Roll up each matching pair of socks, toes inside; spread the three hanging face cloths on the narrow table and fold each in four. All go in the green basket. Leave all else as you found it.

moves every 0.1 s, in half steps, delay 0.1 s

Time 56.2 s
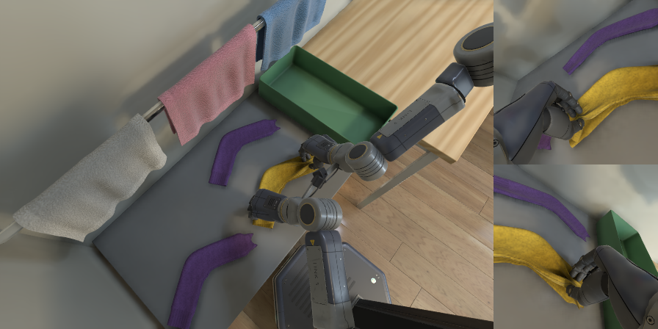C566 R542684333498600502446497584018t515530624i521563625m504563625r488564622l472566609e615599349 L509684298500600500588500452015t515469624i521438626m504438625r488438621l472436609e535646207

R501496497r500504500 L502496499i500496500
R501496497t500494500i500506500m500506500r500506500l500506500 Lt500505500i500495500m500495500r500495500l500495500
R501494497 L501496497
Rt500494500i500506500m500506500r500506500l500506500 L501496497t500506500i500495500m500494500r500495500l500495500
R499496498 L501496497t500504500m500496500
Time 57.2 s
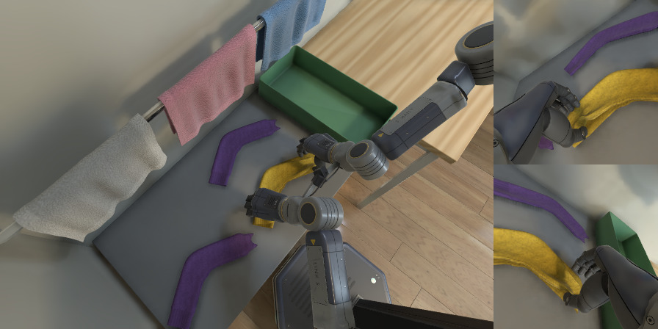C566 R542682332498600502446497584047t515516624i521578625m504578625r487579622l472581609e615598350 L509682298500600500588500453042t515481624i521425626m504425625r487424621l472422609e535646207

R501492497l500504500 L502492499m500496500
R501490497t500495500i500505500m500505500r500505500l500505500 L501490497t500505500i500495500m500495500r500495500l500495500
R502488499 L501488497
R500484500t500496500i500503500m500503500r500503500l500503500 L499484498t500503500i500497500m500497500r500496500l500497500
R499478498 L501478497i500498500m500498500r500498500
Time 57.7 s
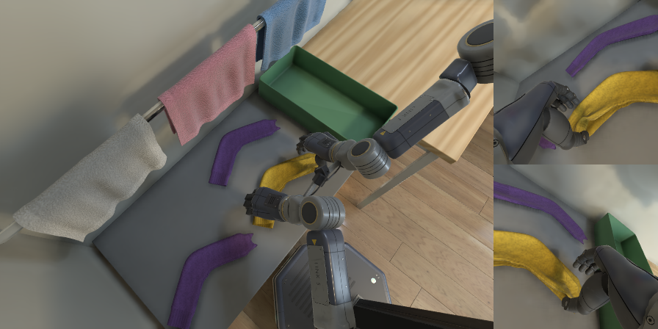C566 R542679332498600502446497584061t515509624i521585625m504585625r487585622l473588609e616597350 L509679298500600500588500452054t514488624i521418626m504419625r487418621l472415609e535646208

R501474497e497482507 L501474497t501502500i500498500m500498500r500498500l501499500
R501472497i500501500 L501474497
R501474497 L501476497t500502500m500498500l500499500
R501480497 L501480497t500501500m500499500
R501488497 L500488500
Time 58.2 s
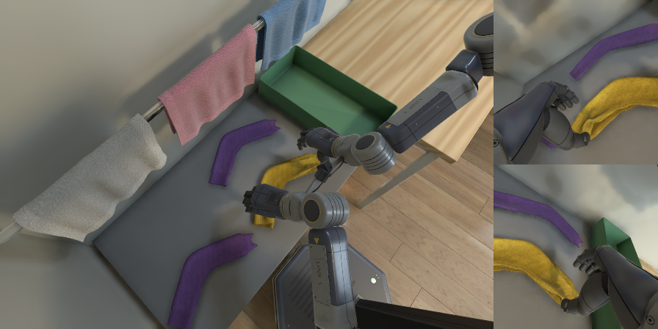C566 R542673332498600502446497584064t515507624i521586625m504586625r487587622l473589609e616593351 L509673298500600500588500453059t515490624i521416626m504416625r487415621l472414609e535646210

L499494498
hold
hold
hold
Re510514493
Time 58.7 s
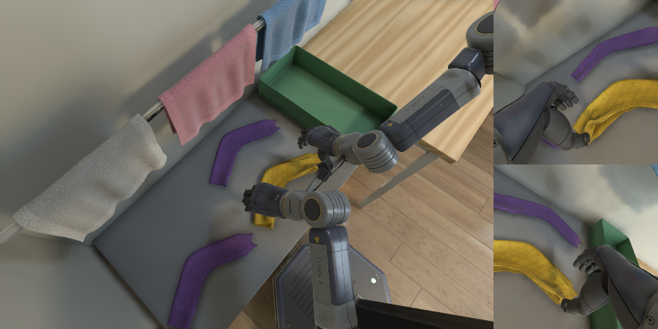C566 R542672332498600502446497584064t515507624i521586625m504586625r487587622l473589609e616593351 L509672298500600500588500452059t515490624i521416626m504416625r487415621l472413609e535646210

Re533542480
Re543560468
Re545566460
Re541566453
Re536566446
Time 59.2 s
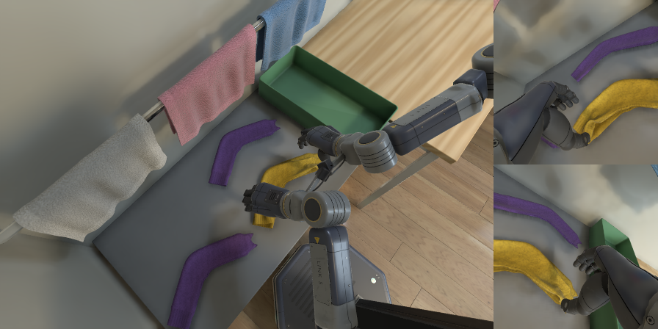C566 R542672332498600502446497584064t515507624i521586625m504586625r487587622l473589609e627608342 L509672298500600500588500452059t515490624i521416626m504416625r487415621l472413609e535646210

Re531564443
Re526562439
Re521560435
R502492499e513540452 L502496499500502500500
R503484501500498500500e508510483 L502492499500508500500
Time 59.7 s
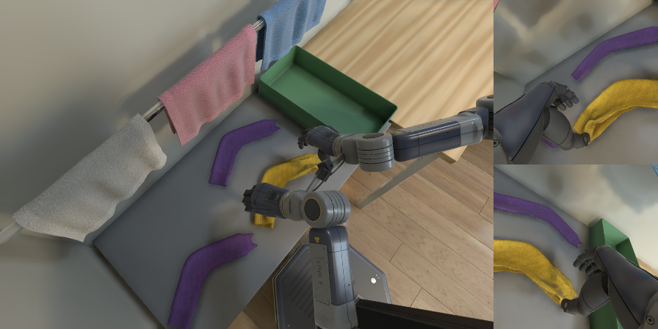C566 R542671333498600502445497584064t515507624i521586625m504586625r487587622l473589609e634623327 L509671298500600500587500451059t515490624i521416626m504416625r487415621l472413609e535646210

R504474502500494500500 L503486501500514500500
R505464504501492502500 L504480502500520500500
R507454507501490502500 L508476504500526500500
R510448508503488501500 L508474504500530500500
R511448509503486501500 L509472506500532500500
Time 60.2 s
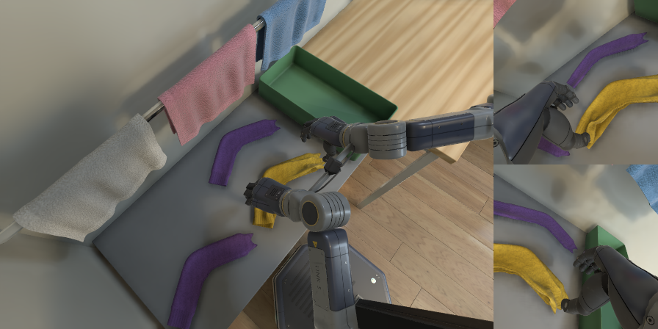C566 R543661335498600503439496579064t515507624i521586625m504586625r487587622l473589609e638618330 L510666299500600500576500435059t515490624i521416626m504416625r487415621l472413609e535646209

R513452513501486502500 L507474507500532500500
R515458514501488502500 L508476509502532499500
R515464514501488502500 L510480508502532499500
R516470513501488502500 L511482509500532500500
R517476515503490501500 L512482511498532501500
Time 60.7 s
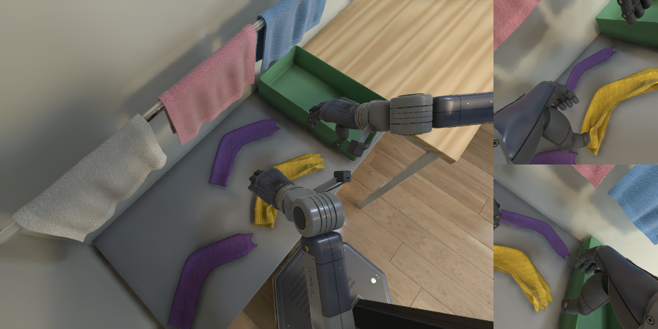C566 R548649340496600504429494570064t515507624i521586625m504586625r487587622l473589609e646609332 L513660303500600500549500413059t515490624i521416626m504416625r487415621l472413609e534646211

R520478518504490502500e535464498 L512484511497532499500
R522480519502490503500e542450498 L515484511498532497500
R525480522502490503500e543446495 L516484513498532497500
R526482524502490503500e543450488 L517484515497532499500
R527482525502490503500 L517486515497532499500
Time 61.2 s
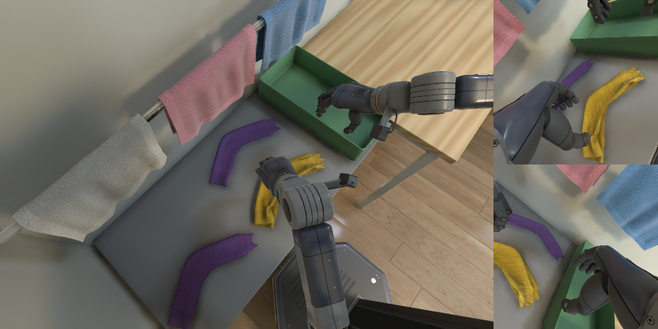C566 R553645346493600506423491563064t515507624i521586625m504586625r487587622l473589609e657596330 L517656307500600497523497403059t515490624i521416626m504416625r487415621l472413609e533645218

R529482524502490503500 L518486516499530498500
R530486526502490503500 L518488516496530498500
R528488527502490503500 L521490517496532498500
R527488525502490503500 L522490519499532498500
R529488524503490505500 L520490518499532498500
